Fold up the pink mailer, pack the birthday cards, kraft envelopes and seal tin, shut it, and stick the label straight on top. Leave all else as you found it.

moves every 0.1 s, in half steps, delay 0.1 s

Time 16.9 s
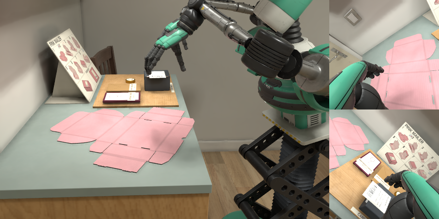C521 R511571624500600500403500477096t515488623i521606624m504606625r487607622l472604602e615536652 L503569517501600500597499522096t515512623i521394624m504394625r487393622l472396602e562540447

hold
R501492501 L503492500e494508503
R503476500e497504514 L503476500e490516507
R503458500499500501500e493500524 L504458501500500503500e489514514
R504448501e490486524 L504444501e492504520
R504448501e490472518 L503444500e497496520
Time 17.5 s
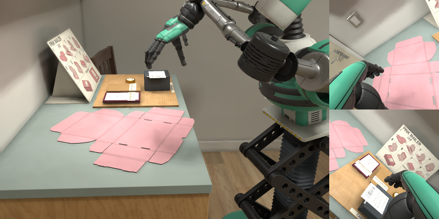C521 R512565624499600499403499477096t515488623i521606624m504606625r487607622l472604602e615536655 L503562518499600500597501522096t515512623i521394624m504394625r487393622l472396602e561543448

R501452499e490468516 L500452500e499492521
R497456497e490464513 L497460500e500490520
R496460499e492464511 L496462499e501494521
R497468500501500499500e494462508 L496470499499500499500e501500521
R497484500e496470507 L497486500500500497500e500512520
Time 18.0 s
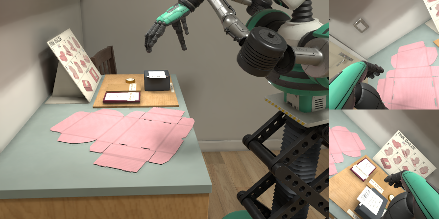C521 R512553624499600499403499477096t515488623i521606624m504606625r487607622l472604602e612528658 L503550517500600500597500522096t515512623i521394624m504394625r487393622l472396602e560541453

Le497520517
hold
hold
hold
hold
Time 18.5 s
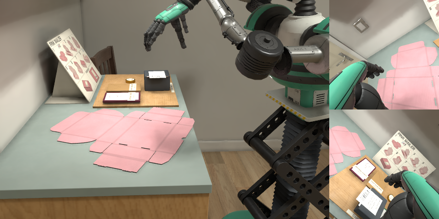C521 R511552624500600500403500477096t515488623i521606624m504606625r487607622l472604602e612524659 L502550518501600500597499522096t515512623i521394624m504394625r487393622l472396602e560543457

B500503496
B499512487
B498524474
B497537462
B497546452
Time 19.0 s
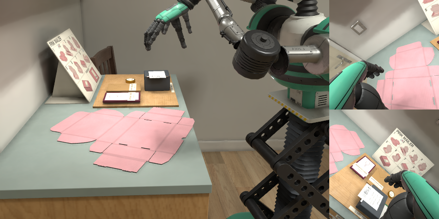C521 R517553625500600499402500482096t515488623i521606624m504606625r487607622l472604602e617524656 L503550519501600500598499517096t515512623i521394624m504394625r487393622l472396602e559543455

B497553444
B497557440
B498558439
B498555441
B498550446
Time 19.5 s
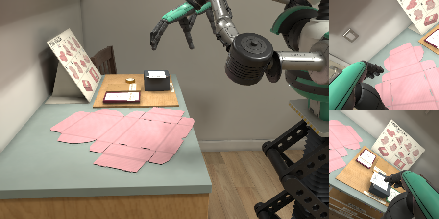C521 R544552617499600500400499502096t515488623i521606624m504606625r487607622l472604602e647524629 L509549516501600500600499497096t515512623i521394624m504394625r487393622l472396602e550543444

B497543455
L500500503 B498533466
B498520478
hold
hold
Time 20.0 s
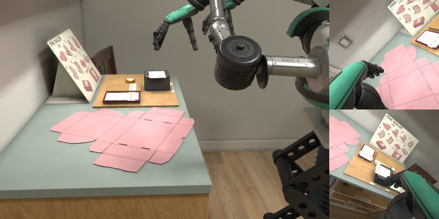C521 R559551609499600501401499515096t515488623i521606624m504606625r487607622l472604602e665524606 L511549513501600500599499484096t515512623i521394624m504394625r487393622l472396602e542543436

hold
hold
hold
hold
Rt507504501i500503499m500501500
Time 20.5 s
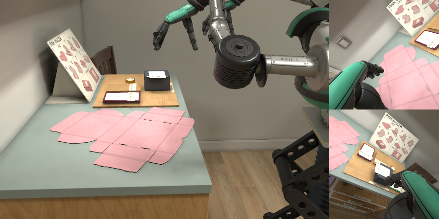C521 R559552610500600500401500515096t515488623i521606624m504606625r487607622l472604602e665524606 L511549514501600500599499484096t515512623i521394624m504394625r487393622l472396602e542543437

Rt537527501i501509496m500509499r500504499
Rt557557487i503525486m500522495r499513495l497504497
Rt548581466i505530479m500538483r497528485l494509493
Rt508585454i504527478m500534480r496530480l490516486
Rt485558465m501520484r496520485l491516485
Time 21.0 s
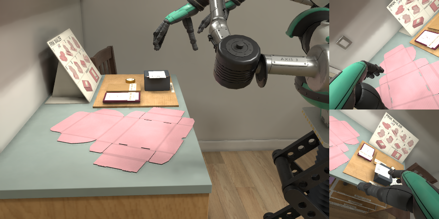C521 R559552610500600500401500515062t580559601i525632609m504640614r485629611l468609599e665524606 L511549515501600500599499485096t515512623i521394624m504394625r487393622l472396602e542543437

Rt479528484i501505495m501508492r498509492l495507493
Rt488508497i501502498m500501499l498502497
Rt496496507i502493507m500475517r501488510l499498501
Rt491489513i502482514m500418518r503439521l502474514
Rt484483515i502476517m501395477r506402492l511434505
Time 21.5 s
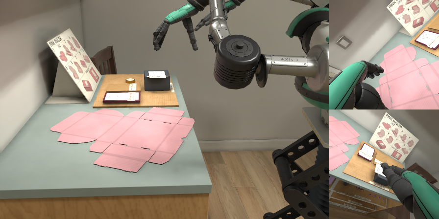C521 R559552610500600500401500514027t558600579i527639602m504645610r483640603l461617592e665524606 L511549514501600500599499485096t515512623i521394624m504394625r487393622l472396602e542543437

Rt478485510i502485509m501425440r506416448l516424470
Rt484490504i501489505m501473447r503461440l511453450
Ri500492504r501495466l507488464
Rt498497501m500500495
Rt500497501l501501495
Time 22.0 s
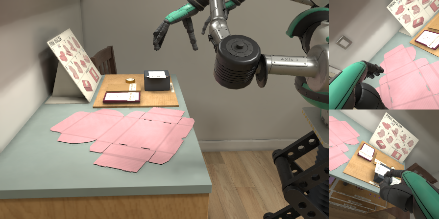C521 R559552610500600500401500515000t534581594i529612621m506540565r490537560l478537559e665524606 L511549514501600500599499485096t515512623i521394624m504394625r487393622l472396602e542543437

Lt507496501i500497499m500499500
Rl500500498 Lt537473501i501491496m500491499r500496499
Rt499500500l500500499 Lt557443487i503475486m500474493r498487495l497496497
Rt499500500 Lt548419466i505470479m500467487r496472485l494491493
Lt508415454i504474478m500471484r496470480l490484486
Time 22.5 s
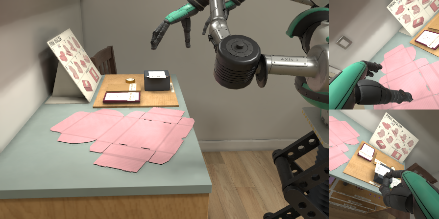C521 R559552610500600500401500515000t533578595i529610622m505540564r490537559l478537555e665524606 L511549514501600500599499485081t567472618i523377616m504374621r486383618l470394601e542543437

Lt484442465i503485485m500483488l491484485
Li501495495m501490491r499491492l495493493
Lt488491496i501497497m501498498l498498497
Lt495503506i501506505m500529517r500512510l499501500
Lt491511513i502517513m500585513r503558522l502525514
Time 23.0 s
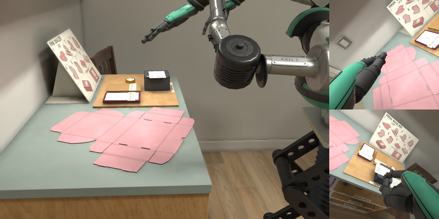C521 R559552610500600500401500514000t533578595i529610622m505540564r490537559l478537554e665524606 L511549514501600500599499485029t560399576i526361602m505350605r483356599l461380589e542543437

Lt484517516i502523516m501603469r506597495l512568508
Lt477517511i502517510m501570443r506586452l516578473
Lt483510504i501510505r503542440l511549452
Lt492506501i500508504l507513464
Lt498503501m500500493l502499485
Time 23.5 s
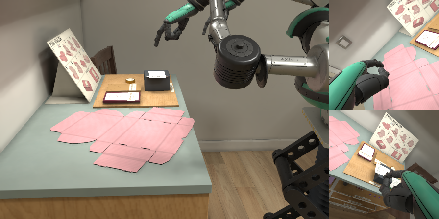C521 R559552610500600500401500514000t533578595i529610622m505540564r490537559l478537554e665524606 L511549514501600500599499485000t533419594i529386619m505461570r490464565l477464563e542543437

Lm500499495r500499497l501499495
R499500499 Lt500502500i500501500m500499496l500500498
R490506499500496500500 Lt500501500l500500499
R477512497499492501500
R463522494497488503500e466524523
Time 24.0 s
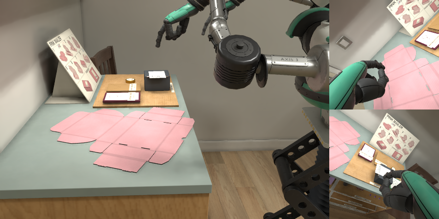C521 R558552610499600500401499514000t533578595i529610622m505540564r490537559l478537554e664524606 L511549514501600500599499485000t533422594i529391621m505460564r490463559l478463555e542543437

R446532489499484504500e453536530
R431542482499478504500e438544534
R419552473499474504500e428548532
R411558462499472507500e417556530
R405566448499470507500
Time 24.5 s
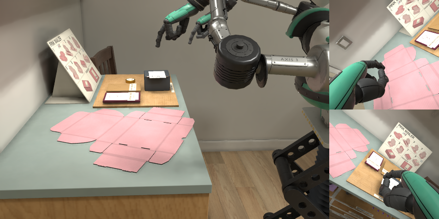C521 R543561606497600498400497497000t533578595i529610622m505540564r490537559l478537554e651533613 L511549514501600500599499485000t532422594i529390621m505460564r490462559l478463555e542543437

R404566435499470507500
R407572424499470507500
R410568415500470508500
R418566409500470508500
R429560409501472507500
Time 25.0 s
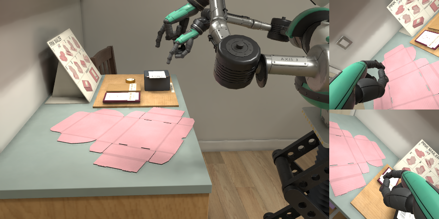C521 R517580587492600495406490468000t533578595i529610622m505540564r490537559l478537554e626549616 L511549514501600500599499485000t532422594i529390621m505460564r490462559l478463555e542543437

R441552412500474506500
R453540422500478506500
R468530436500484506500
R479520456501490504500
R490510476
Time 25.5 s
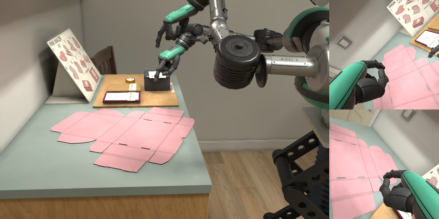C521 R504591567489599493414487451000t533578595i529610622m505540564r490537559l478537554e609561611 L511549514501600500599499485000t532422594i529390621m505460564r490462559l478463555e542543437

hold
R500500500499500501500
hold
hold
hold
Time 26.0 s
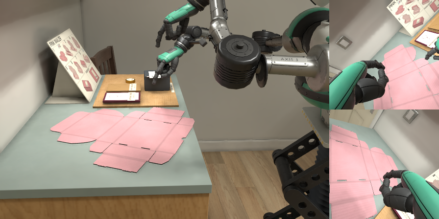C521 R503592565488599493415486450000t533578595i529610622m505540564r490537559l478537554e607562610 L511549514501600500599499485000t532422594i529390621m505460564r490462559l478463555e542543437

hold
hold
R501498501
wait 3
R501508499 L476532470501516501500e501510439
R501516499 L452562441503534503500e506534395
R500520497e501500501 L436580419504542504500
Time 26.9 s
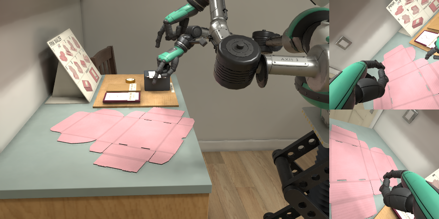C521 R503592566488599493415486450000t533578595i529610622m505540564r490537559l478537554e607562610 L510551513500600500598500481000t532422594i529390621m505460564r490462559l478463555e542544433

R499520499 L436580419504544504500e526572398
R499518501 L439578422506542506500e534568410
R501522501 L441578426504542504500
R501520501 L439578425503542506500
R501520499 L438578424503542506500
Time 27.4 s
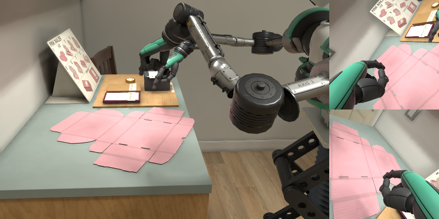C521 R503597566488599493415486450000t533578595i529610622m505540564r490537559l478537554e608563610 L494572493497600504584504446000t532422594i529390621m505460564r490462559l478463555e548559407

R501520499 L439578422506542506500
R500520500 L438578424506542506500
R500520500 L438578424504542507500
R500520500 L438578424503542506500
R500520500 L438578424503542506500
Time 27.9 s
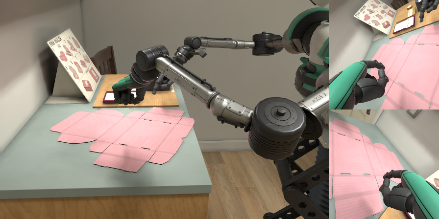C521 R503603565488599493415486450000t533578595i529610622m505540564r490537559l478537554e608564610 L478592474496599510558510420000t532422594i529390621m505460564r490462559l478463555e556567398

R500520500 L442574431503540506500
R500512500 L463548455501526504500
hold
hold
L503498500499500501500
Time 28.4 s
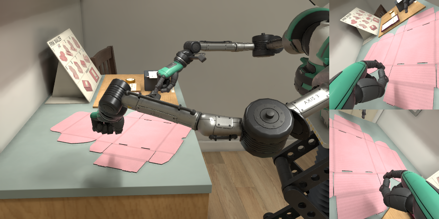C521 R503606565488599493415486450000t533578595i529610622m505540564r490537559l478537554e608566610 L466607461496599514535514408000t532422594i529390621m505460564r490462559l478463555e553570405

R501500501
hold
R500500500501500499500 Le500510508
Le501522518
R500498500 Le501528524
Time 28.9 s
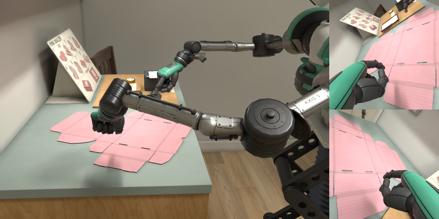C521 R503606566488599493415486450000t533578595i529610622m505540564r490537559l478537554e608566610 L466606461495599513535514407000t532422594i529390621m505460564r490462559l478463555e553570405

L500500500e501528527
Le500528528
Le501526530
Le501520524
hold
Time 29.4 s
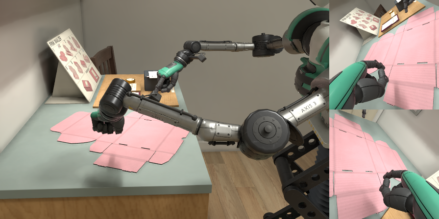C521 R503607566489599493415487450000t533578595i529610622m505540564r490537559l478537554e608566610 L466607461495599513535514407000t532422594i529390621m505460564r490462559l478463555e553577412

hold
R501504499 L500504500
R503530497 L503534500
R504558496 L504566501
R504570496 L504580501
